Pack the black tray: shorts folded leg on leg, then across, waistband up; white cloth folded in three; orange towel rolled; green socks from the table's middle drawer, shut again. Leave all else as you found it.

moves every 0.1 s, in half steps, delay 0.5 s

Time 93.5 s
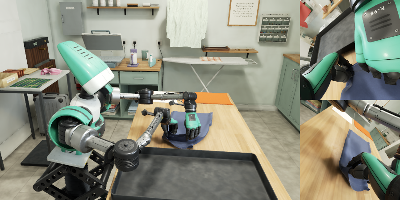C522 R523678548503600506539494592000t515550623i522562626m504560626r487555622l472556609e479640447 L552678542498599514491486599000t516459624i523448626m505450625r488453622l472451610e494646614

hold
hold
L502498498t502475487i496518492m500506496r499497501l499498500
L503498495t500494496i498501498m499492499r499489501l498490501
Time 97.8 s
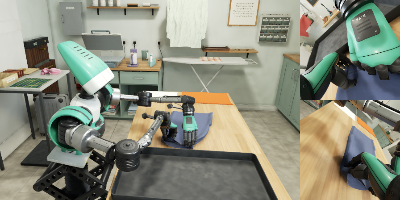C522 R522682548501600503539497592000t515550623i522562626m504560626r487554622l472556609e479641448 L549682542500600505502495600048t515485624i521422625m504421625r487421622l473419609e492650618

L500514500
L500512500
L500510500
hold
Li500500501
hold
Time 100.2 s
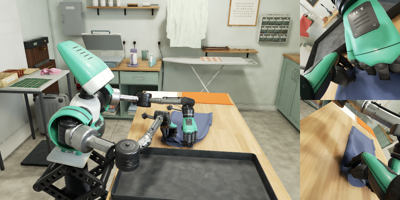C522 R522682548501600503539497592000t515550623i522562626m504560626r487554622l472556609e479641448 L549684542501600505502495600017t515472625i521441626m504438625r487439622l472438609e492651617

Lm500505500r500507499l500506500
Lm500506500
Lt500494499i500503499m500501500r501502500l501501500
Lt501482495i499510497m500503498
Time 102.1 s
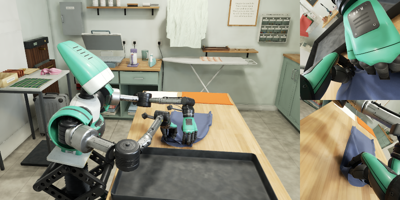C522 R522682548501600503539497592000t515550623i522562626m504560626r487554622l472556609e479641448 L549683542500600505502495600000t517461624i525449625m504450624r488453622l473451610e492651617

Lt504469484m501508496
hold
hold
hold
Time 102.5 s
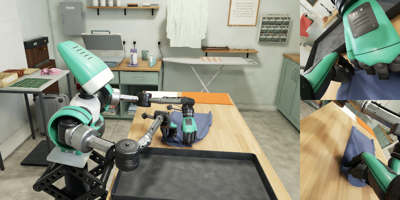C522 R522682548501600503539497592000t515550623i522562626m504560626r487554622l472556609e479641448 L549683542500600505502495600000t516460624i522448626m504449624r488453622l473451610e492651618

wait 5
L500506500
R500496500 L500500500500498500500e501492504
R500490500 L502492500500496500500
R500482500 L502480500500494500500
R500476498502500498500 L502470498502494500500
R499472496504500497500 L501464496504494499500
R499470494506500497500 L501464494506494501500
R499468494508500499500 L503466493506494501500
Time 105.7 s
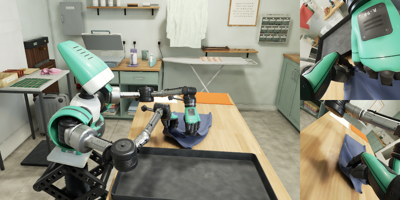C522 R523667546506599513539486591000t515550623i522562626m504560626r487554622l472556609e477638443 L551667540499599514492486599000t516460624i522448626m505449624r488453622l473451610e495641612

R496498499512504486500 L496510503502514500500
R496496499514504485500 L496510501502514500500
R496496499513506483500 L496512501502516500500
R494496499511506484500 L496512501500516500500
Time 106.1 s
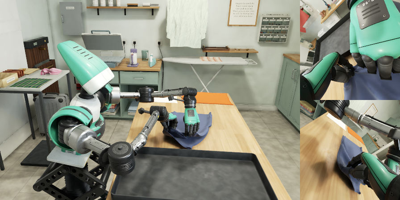C522 R523666546516597520540475588000t515550623i522562626m504560626r487554622l472556609e474639439 L550669540500599515501485599000t516460624i522448626m505449624r488453622l473451610e496641611

R494496499511506484500 L496510503502514500500
R494496499513506483500 L496510503502514500500
R494496499513506483500 L496510503502514500500
R494496499511506484500 L496510503502514500500
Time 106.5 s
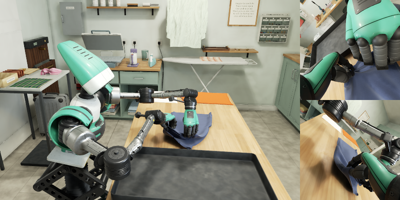C522 R523665546527592527540463584000t515550623i522562626m504560626r487555622l472556609e470642435 L550671541502599515511485598000t516460624i522448626m505449624r488453622l473451610e496642610

R494496499511506484500 L498510502502514498500
R494496499511504484500 L498512502500514498500
R494494499510504486500 L498510502500512500500
R494494501506502491500 L498508502502508500500
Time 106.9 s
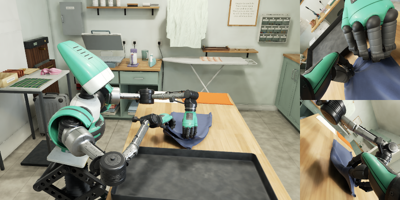C522 R522665546538586534539452579000t515550623i522562626m504560626r487555622l472556609e466646432 L549673541503599516521484596000t516460624i522447626m505449624r488453622l473451610e496643609

R496494501505502495500
hold
R496494501
hold
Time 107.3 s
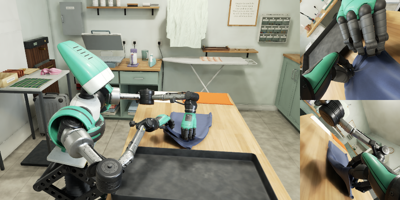C522 R522665546548579538536443574000t515550623i522562626m504561626r487555622l472556609e463652431 L548675541505599516530483594000t517460624i522447626m505449625r488453622l473451610e496644608

hold
L502502498500502498500t502471486i497518492m500507497r499499500l499498500
L501500496t500488495i498503498m499495500r498488502l498491502
L501498496502502498500t498517501i500479501m499482501r498470502l496475503
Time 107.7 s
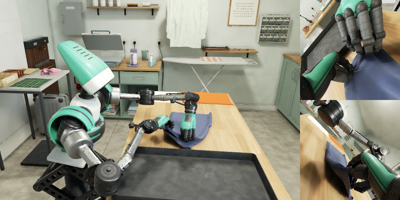C522 R522665546550577539536440572000t514550623i522562626m504561626r487555622l472556609e462654430 L548675541505598517532483593000t517460624i522447626m505449625r488453622l473451610e496643608

L501496494t498532501i499469499m500471501r498466500l500467500
L499494492504502499500t499537501i499475499m501476500r501475498l501476499
L499492492t500521500i499484498m501486500r502490498l502488498
L499492492504504497500t500507499i499494499m500492499r502496499l502493498
L497492493i500498500r501498499
L497492493502504500500t500499500
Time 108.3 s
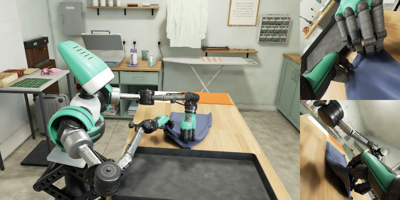C522 R522664546550577540535440572000t515550623i522562626m504560626r487554622l472556609e462654430 L548675541506598517533482593012t515465624i522437627m503438625r485433624l469434613e496643607

L497492493502502500500m500499500
L496494491504502499500e503488493
L496494491504502497500
L499492492502504500500
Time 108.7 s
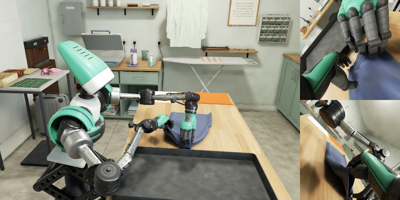C522 R522664546550577539535440572000t515550623i522562626m504560626r487554622l472556609e462654430 L548674539508598519535479592062t515492624i521415625m504416625r487415622l472415610e497642605

L499492492502504500500
L497494494
L497496496
hold
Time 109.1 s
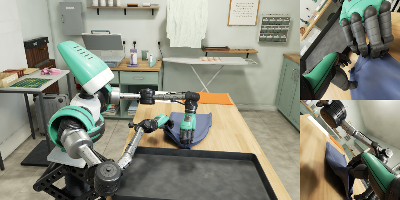C522 R522664546550577539535440572000t515550623i522562626m504560626r487554622l472556609e462654430 L547673537508597521536477591062t515492624i521415626m504415625r487414621l472413609e497640603

hold
hold
hold
hold
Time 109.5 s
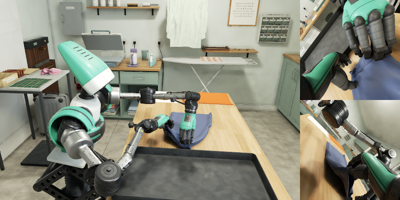C522 R522664546550577539535440572000t515550623i522562626m504560626r487554622l472556609e462654430 L547672536509597522538476590062t515492624i521415626m504415625r487414621l472413609e498639602

R500496500 L498504498
R500492500 L497512496
R500488498 L495518497
R500484498 L495522497
R500482498 L496524499
R500482498e504482497 L495526497
R500484498 L495526497
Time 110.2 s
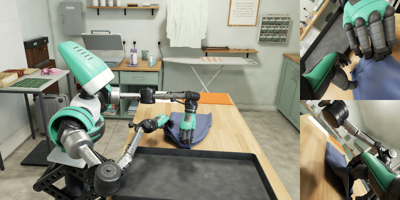C522 R522664546550577539535440572000t515550623i522562626m504560626r487554622l472556609e462654430 L547672536509597522538476590062t515492624i521415626m504415625r487414621l472413609e498639602

R500484498 L495524497
R500486498 L496518499
R500488498 L498512498
L498506498
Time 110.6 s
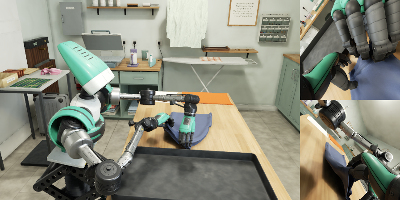C522 R522661546550577539535440572000t515550623i522562626m504560626r487554622l472556609e463652430 L546677535509597522538476590062t515492624i521415626m504415625r487414621l472413609e497642602

hold
hold
hold
L498500502t500494500i500505500m500506500r500506500l500506500
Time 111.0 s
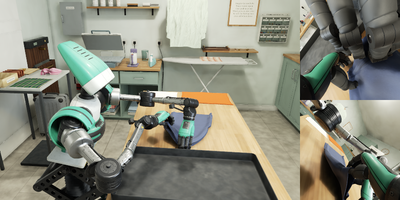C522 R522658545550577539535440572000t515550623i522562626m504560626r487554622l472556609e463650430 L545681535509597522538476590062t515492624i521415626m504415625r487414621l472413609e497645603

L499500504t500489500i500511500m500511500r500511500l500511500
L497500507500498500500t500488500i500511500m500512500r500512500l500511500
L497500507t500489500i500511500m500511500r500510500l500509500
L495500507500496500500t500497500i500506500m500505500r500505500l500505500
L495500507t500497500m500503500r500503500l500503500
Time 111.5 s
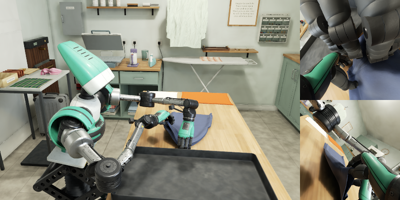C522 R522658545550577539535440572000t515550623i522562626m504560626r487554622l472556609e463649430 L545682535509597522538476590060t515491624i521416626m504416625r487415621l473414609e497645603

L498500509500496500500t500497499i500504499r500504500l500503500
L498502509t501485497i500509498m500504499r500507500l500506500
L498502509t502478494i499513497m500507498l500506500
L498500509500498500500t501485496i499509498r500505500l500505500
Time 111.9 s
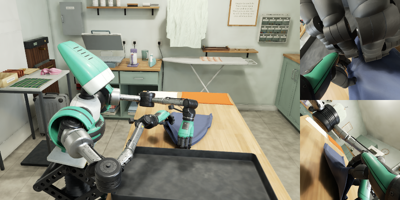C522 R522658545550577539535440572000t515550623i522562626m504560626r487554622l472556609e463649430 L545682536509597522536476590034t515478625i521429626m504430625r487429621l472427609e497645604

L498500509500496500500t500496500m500504500r500504500l500505500
L498500509t500504502i500500501r500504500l500505500
L498502509502498500500t500506502r500504500
L498500509500498500500t500505502r500504500l500503500
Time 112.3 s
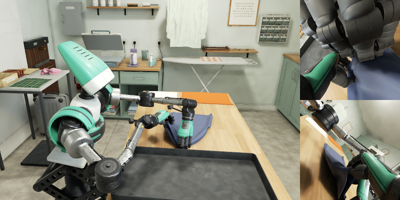C522 R522658545550577539535440572000t515550623i522562626m504560626r487554622l472556609e463649430 L544683537508597522535476591021t515470623i521435624m504432625r487434621l472431609e496646606

L497500507500498500500t499504501l500503500
L499500504500498500500t499503501r500502500
Lt500503501i501500501m500501501
Lm500500501
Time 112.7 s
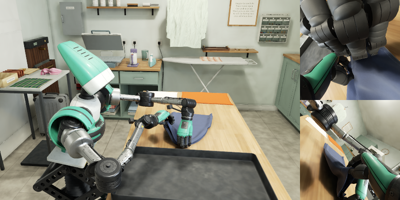C522 R522658545550577539535440572000t515550623i522562626m504560626r487554622l472556609e463649430 L544683539508597523533476591010t516464622i520440624m504437624r487440622l472438609e496646608

Lr500501500
Lm500501500r500502500l500501500
hold
Lt500493498i499505498m500503499
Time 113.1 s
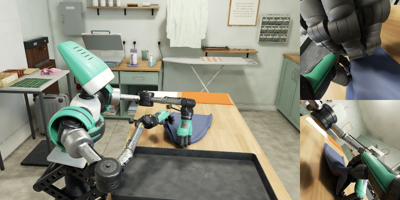C522 R522658545550577539535440572000t515550623i522562626m504560626r487554622l472556609e463649430 L543683540508597523532476592014t515468623i520440625m504437624r487442622l472441609e496647609

L500500500t501482494i499510496m500505498l500501500
L500502502t503473489i499515494m500508497
L498504502t503476489i499513495m500507497
L498504502m500506498r500501500
L500504502t503480491i500515494r500502500l500501500
L500504502t503480491i500516494m501506499r500502500l500502500
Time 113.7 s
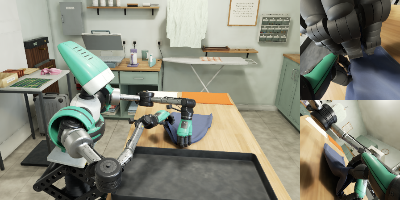C522 R522658545550577539535440572000t515550623i522562626m504560626r487554622l472556609e463649430 L544683540508597523532476592006t516463622i521444624m504441624r487444622l472442609e496647609

L500504502i500517494m501506498r500502500
Lt502479490i498518493r500502500l501502500
L500504502i498519493m500507497r500502500l501502500
Lt502478490r500502500l500502500
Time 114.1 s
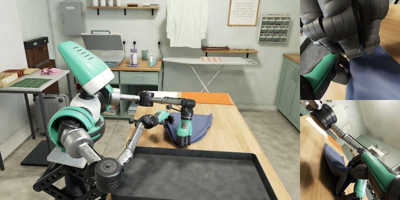C522 R522658545550577539535440572000t515550623i522562626m504560626r487554622l472556609e463649430 L544684541508597523532476592000t516458621i520443625m504444623r487445622l472443609e495647610

Li499519492
Li500520492m500507498r500501500l500501500
Lt503477489r500501500l500501500
Lm501508497
Lt502476489r500502500l500502500
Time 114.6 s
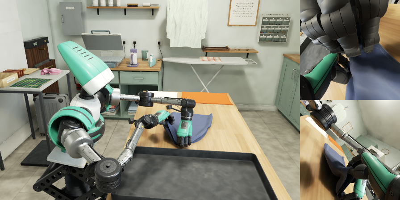C522 R522658545550577539535440572000t515550623i522562626m504560626r487554622l472556609e463649430 L544684541508597523532476592000t516457621i520442626m504445624r487448622l473446609e495647610

Lm501508496
hold
L498504500i493519492r500501500l500501500
Lt502477488
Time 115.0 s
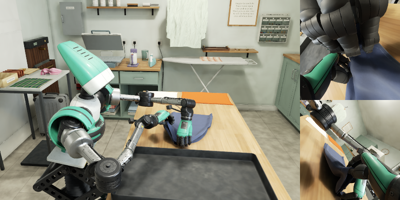C522 R522658545550577539535440572000t515550623i522562626m504560626r487554622l472556609e463649430 L544684541508597523532476592000t517457621i527444626m504446624r487450622l472448609e495647610

hold
Lt502476488
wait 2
Lm501509496
hold
L500498500
L502492500500498500500m500509496
L504482499500496500500l500501500
L504474499500494500500r500501500e502482500
L506468499500494500500i492519492
L506466501498492500500
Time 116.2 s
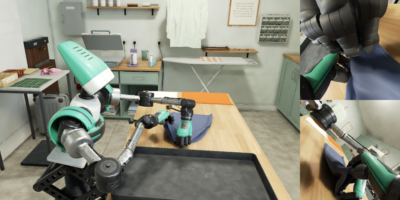C522 R522658545550577539535440572000t515550623i522562626m504560626r487554622l472556609e463649430 L544684541508597523532476592000t517456622i528445626m505446625r487452622l472450609e495647610

L508466499498490500500
L510466500498488500500i497522491m501510496
L510468498498488500500i498523490
L508468499498488500500t503476488
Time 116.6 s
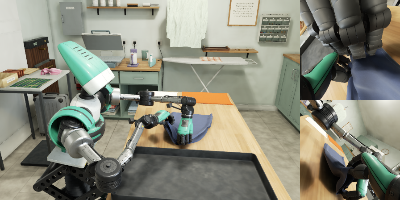C522 R522658545550577539535440572000t515550623i522562626m504560626r487554622l472556609e463649430 L544680541507597523529476593000t517455622i528445626m504446625r487452622l472451609e496645610

L510468498498490500500i501524490m501510495
L512468498498490500500
L510474498498490500500
L508478499498492498500
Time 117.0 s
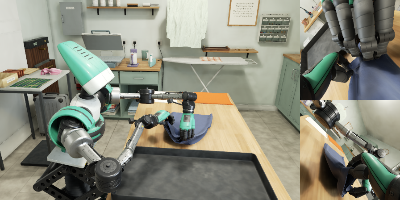C522 R522658545550577539535440572000t515550623i522562626m504560626r487554622l472556609e463649430 L546674541505597522522477595000t516455622i519442627m504446626r487453622l472451609e496642609

L506486499
L502494500500498500500
hold
hold
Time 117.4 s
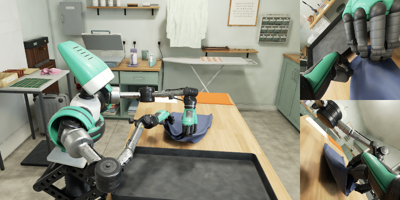C522 R522658545550577539535440572000t515550623i522562626m504560626r487554622l472556609e463649430 L549667540503598521514479597000t517455622i521442627m504447626r487453622l472451609e497639607

hold
hold
R502494498496500501500 L504490497498498498500
R503488495494498503500 L509480496497494496500
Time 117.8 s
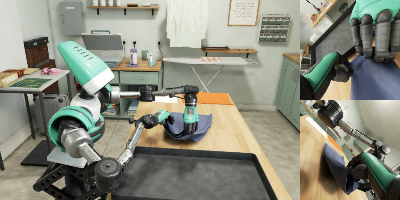C522 R522658545550577539535440572000t515550623i522562626m504560626r487554622l472556609e463649430 L549665540502598521512479597000t517455622i521442627m504447626r487453622l472451609e497638607

R507482493491498508500 L515470493497492494500
R508478490490498510500 L519464490497490494500
R510474488488496510500 L522460490497490494500
R512472488488496510500 L522460490497490494500
R512472488488496510500 L522462490497490493500
R512472488488496510500 L520462488497490493500
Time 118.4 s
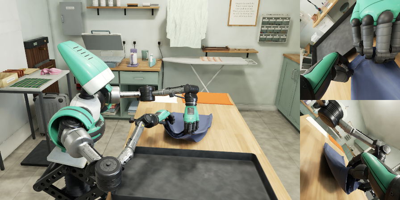C522 R523657545548579538536443574000t515550623i522562626m504560626r487554622l472556609e464646430 L551663540503598520509480598000t517455622i521442627m504447626r487453622l472451609e497636606

R514472487490496510500 L522462488497488493500e499470486
R516470487490498510500 L522462488497490493500
R516470487489498508500 L522462488496492491500
R514470487489496506500 L522464488494494491500
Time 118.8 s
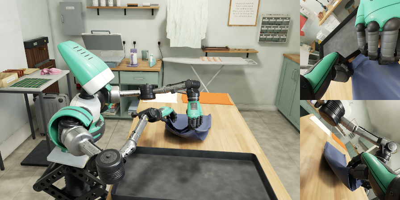C522 R525652542542585532538452579000t515550623i522562626m504560626r487554622l472556609e466638431 L555655538506598518502482598000t517455622i521442627m504447626r487453622l472451609e498632603

R516468487491496504500 L522462486494494489500
R519468484491498504500 L522464486492496489500
R519468484491498504500 L522462486492496489500
R521466484491498504500e511472516 L522464486492496491500
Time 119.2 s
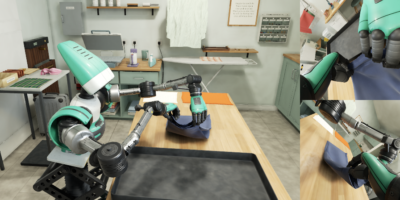C522 R528647539535590526539461584000t515550623i522562626m504560626r487554622l472556609e469633433 L560648535509598516494485599000t517455622i521442627m504447626r487453622l472451609e498627599

R521464484491498504500 L524464485494496489500
R523464481489498504500 L524464485494496489500
R525466481489498504500 L524464485494496489500
R525464483491498504500 L521464484492496489500
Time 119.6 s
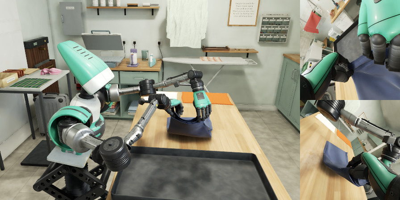C522 R531641536531593520538469587000t515550623i522562626m504560626r487554622l472556609e471629435 L565641532515598512489490599000t517455622i521442627m504447626r487453622l472451609e497623596

R527464481491498504500 L523466483492496489500
R527462481491498504500 L523468483492496489500
R521470484493498503500 L518474487495496493500
R514478489494500503500 L513480492497498494500
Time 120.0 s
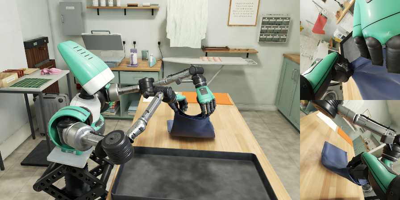C522 R536634532528595514537476590000t515550623i522562626m504560626r487554622l472556609e473624439 L570634529522597508486495599000t517455622i521442627m504447626r487453622l472451609e497619591

R507488495496500501500
hold
L500498500
hold
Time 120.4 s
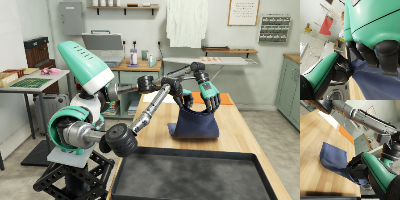C522 R541628529525596509537482591000t515550623i522562626m504560626r487554622l472556609e475621443 L575628526527596503483501599000t517455622i521442627m504447626r487453622l472451609e496616587

hold
hold
hold
hold
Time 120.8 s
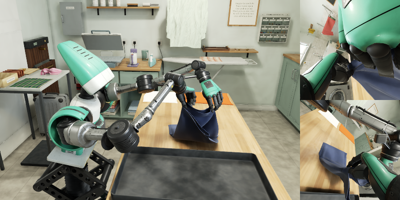C522 R543625527524597506536485592000t515550623i522562626m504560626r487554622l472556609e476619445 L577625525530595502483503598000t517455622i521442627m504447626r487453622l472451609e495614584

hold
hold
hold
hold
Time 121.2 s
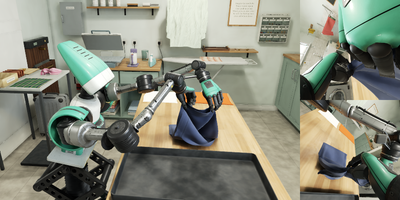C522 R543625527524597506536485592000t515550623i522562626m504560626r487554622l472556609e476619445 L577625525530595502483503598000t517455622i521442627m504447626r487453622l472451609e495614583

hold
hold
hold
hold
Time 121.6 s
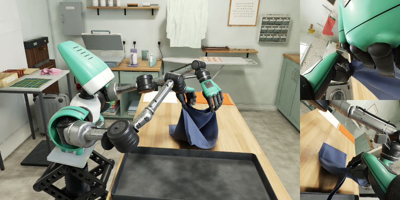C522 R543625527524597506536485592000t515550623i522562626m504560626r487554622l472556609e476619445 L577625525530595502483503598000t517455622i521442627m504447626r487453622l472451609e495614584

hold
hold
hold
hold
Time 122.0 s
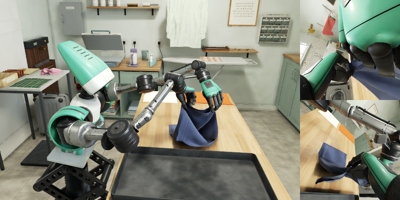C522 R543625527524597506536485592000t515550623i522562626m504560626r487554622l472556609e476619445 L577625525530595502482503598000t517455622i521442627m504447626r487453622l472451609e495614584

hold
hold
hold
hold
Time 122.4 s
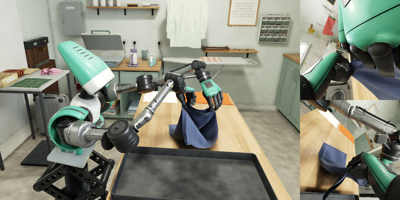C522 R543625527524597506536485592000t515550623i522562626m504560626r487554622l472556609e476619445 L577625525530595502482503598000t517455622i521442627m504447626r487453622l472451609e495614584

hold
hold
hold
hold
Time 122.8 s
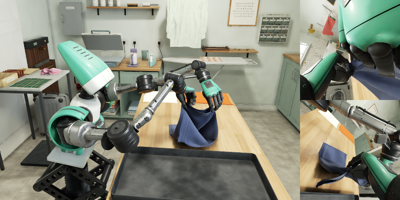C522 R543625527524597506536485592000t515550623i522562626m504560626r487554622l472556609e476619445 L577625525530595502483503598000t517455622i521442627m504447626r487453622l472451609e495614584

hold
hold
hold
hold
